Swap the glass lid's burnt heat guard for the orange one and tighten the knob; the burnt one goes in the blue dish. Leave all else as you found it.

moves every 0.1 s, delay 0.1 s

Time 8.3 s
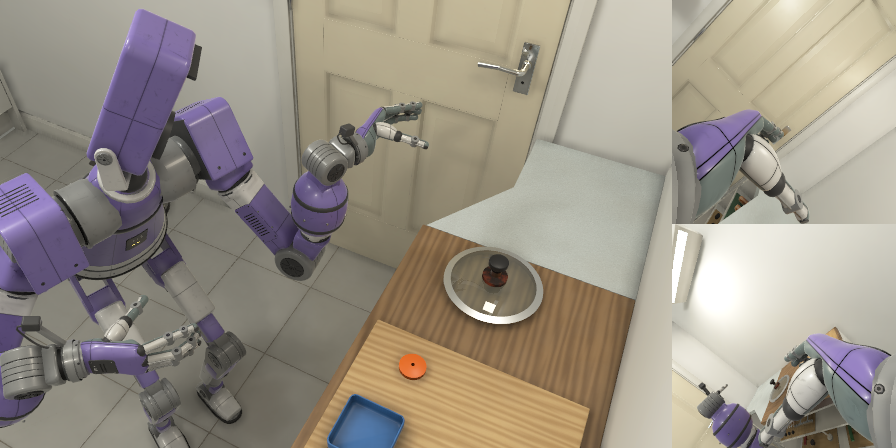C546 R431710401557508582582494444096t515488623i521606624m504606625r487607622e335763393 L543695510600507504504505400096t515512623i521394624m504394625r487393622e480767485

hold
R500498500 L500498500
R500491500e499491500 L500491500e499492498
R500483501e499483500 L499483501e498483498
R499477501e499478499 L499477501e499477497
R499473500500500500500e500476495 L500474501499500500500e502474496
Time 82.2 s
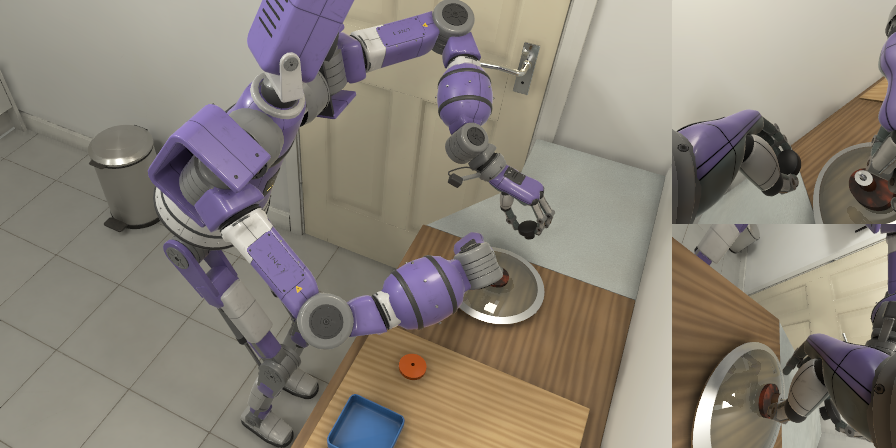C546 R578755464554582521464499593031t515515624i515579625m506543574r490540566e496722408 L603740483533592481423538552034t515479624i524430625m506430625r490457555e562675573

R510496503499500500500 L511496511500518494500e485509526
R509500504 L511498512500518494500t500482496i499509498m501507498e486510522
R508499503 L511498512499518494500e488503518
R507499502 L510499511500518494500
R507498502 L510498511500518494500
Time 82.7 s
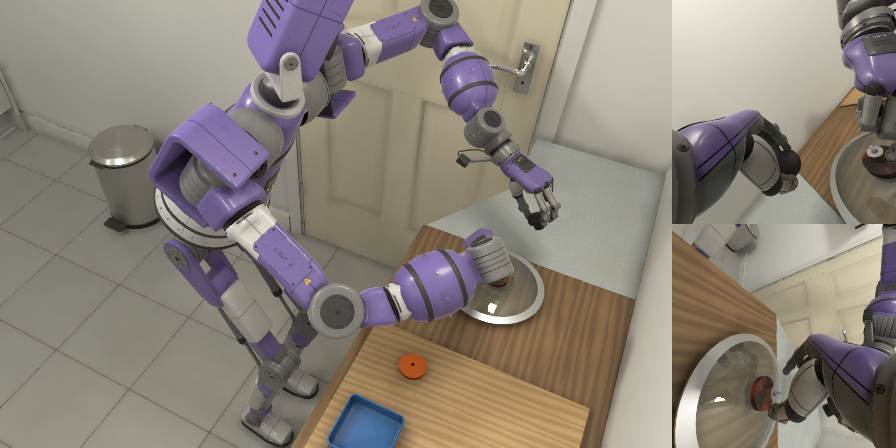C546 R583754466554582520464500593031t515515624i515579625m506543574r490540566e500720412 L608738488535588469450545574034t514478624i524430625m507430625r490457555e555678585

R506498502 L510497510500517494500
R505500502 L511498511500517494500
R505500502 L510498510500517494500
R504499501 L508498509500514495500
R503499501 L506499507500510497500
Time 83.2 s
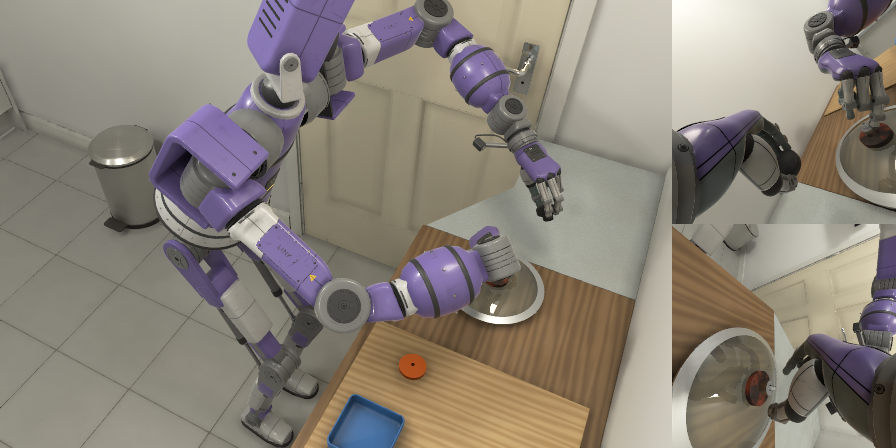C546 R586753467554582520464500593031t515515624i515579625m506543574r490540566e503719414 L614737493534585459481549585034t514478624i524430625m507430625r490457555e553680588

L503499503500505499500
hold
L499500500500500500500
hold
L500500500t502482496i498509498
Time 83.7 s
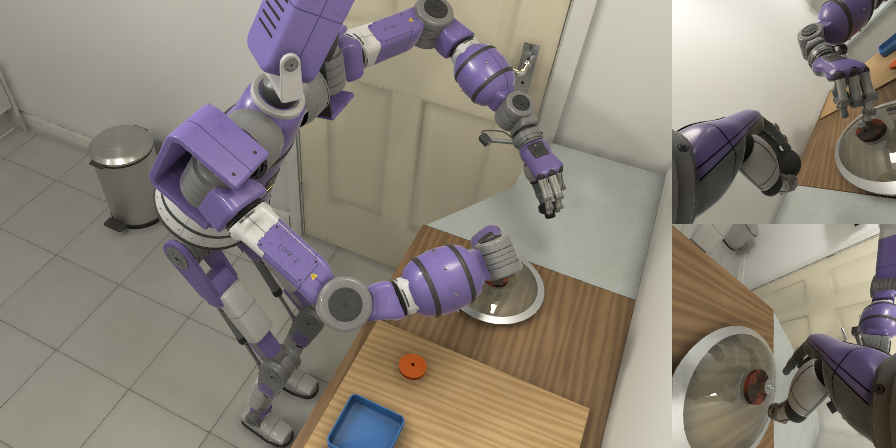C546 R587753467554582520464500593031t515515624i515579625m506543574r490540566e504719415 L615737495533584457487549586034t514478624i524430625m507430625r490457555e553680588

hold
hold
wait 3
L499499500
hold
L499500500
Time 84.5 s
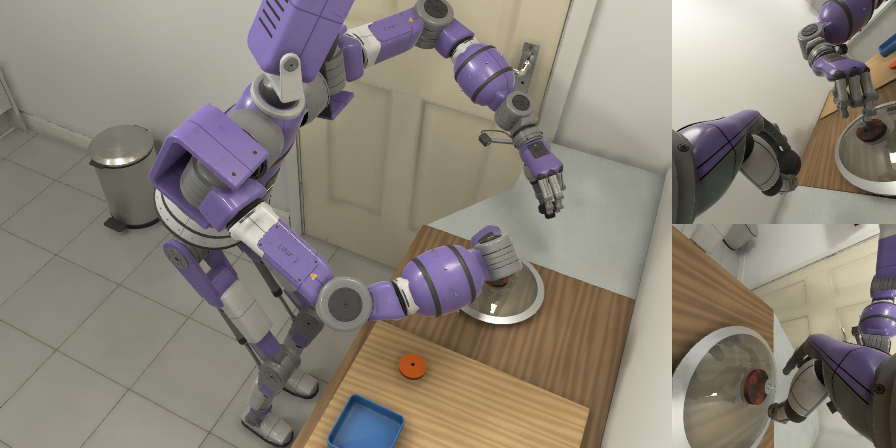C546 R587753467554582520464500593031t515515624i515579625m506543574r490540566e504719415 L614736495533584457487549586034t514478624i524430625m507430625r490457555e553680588

hold
hold
R499507500t500503500i500497500 Lt503482496m500508498
R499514500t500505500i500495500
R499517500t500505500
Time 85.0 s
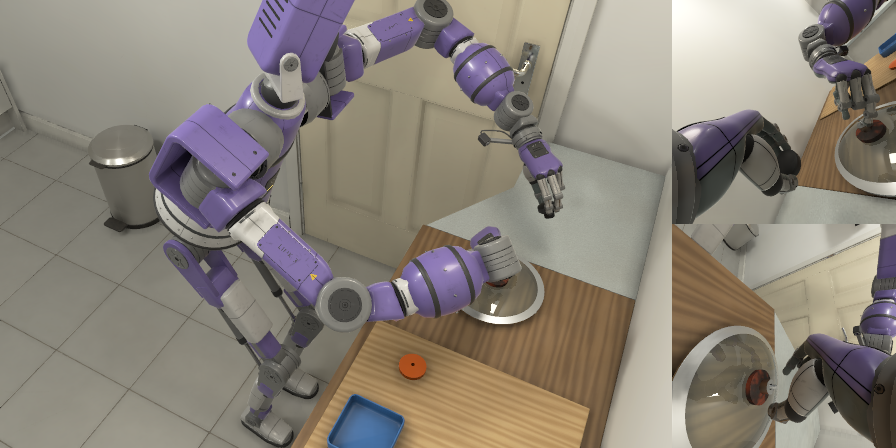C546 R587755467554582520464500593029t515516624i515577625m506543574r490540566e504719415 L614736495533584457487549586034t515478624i524430625m507430625r490457555e553680588

R499514501t500504500i500496500
R500508501t500504500i500496500
R500503500
Rt501515497i502486497m500500497r500500498
Rt500501500i500498500m500501500r500500499
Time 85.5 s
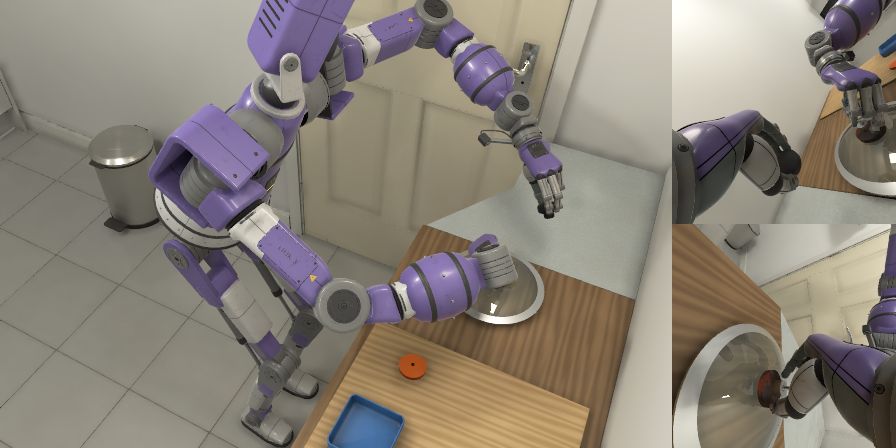C546 R586760467554582520464500593020t515522624i515571625m506543574r490540566e503721416 L614736495533584457487549586034t516479624i524430625m507430626r490457555e553680588

Rt500506499i500494499m500500497r500500497
Rt500495501i499502501m500500502r500500501
Ri499499501
Rt500496501i500499501
Ri500497501
Ri500495500
Ri500495500
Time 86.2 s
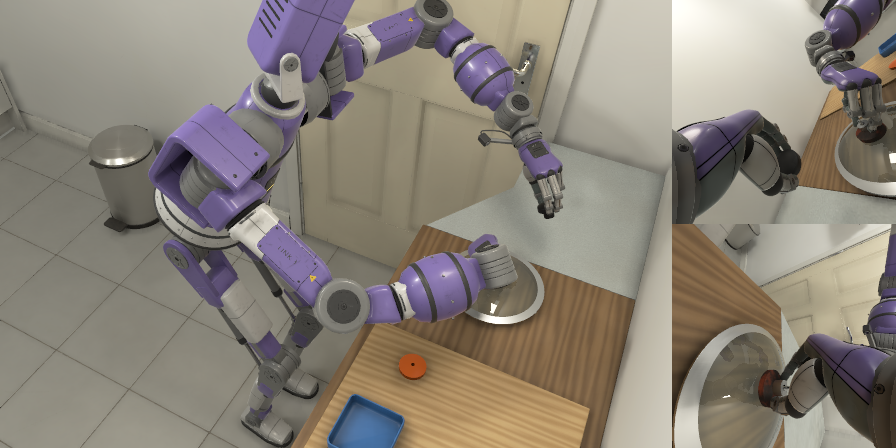C546 R586760467554582520464500593015t515524624i515565626m506543574r490540566e503721416 L614736495533584457487549586034t516479624i524430625m507430626r490457555e553680588

Ri501494500
hold
Rt500506499i501495498m500500499
Rt500511498i501491496m500500497r500500497 Lt500482496m500507498
Rt501514497i502488495
